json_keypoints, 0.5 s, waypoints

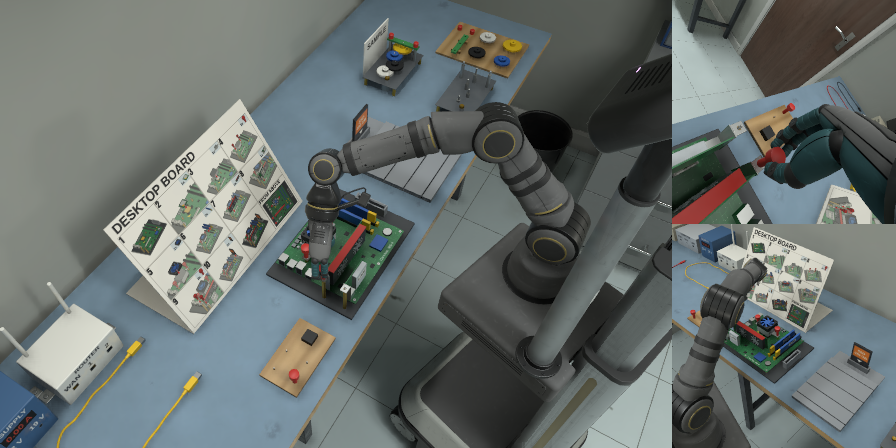R 344 371 123, 1 0 -100, -58 82 -1, 14, tips 12 25 104, 20 52 105, 5 52 105. Base. Camera -177 807 1157, 45 -41 -79, -67 -74 0
{"arm": {"points": [343.0, 371.9, 242.9, 353.6, 357.3, 123.0, 333.7, 385.5, 122.7], "thumb": [12.4, 24.9, 104.1], "index": [20.2, 51.7, 105.2], "middle": [5.4, 52.2, 104.7]}, "base": [0.0, 0.0, 0.000]}

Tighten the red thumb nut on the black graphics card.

{"arm": {"points": [344.2, 369.7, 242.9, 338.6, 360.1, 123.0, 349.1, 377.1, 122.8], "thumb": [13.5, 34.9, 101.8], "index": [19.1, 47.0, 103.8], "middle": [5.2, 49.2, 103.0]}, "base": [-0.1, 0.1, 0.000]}
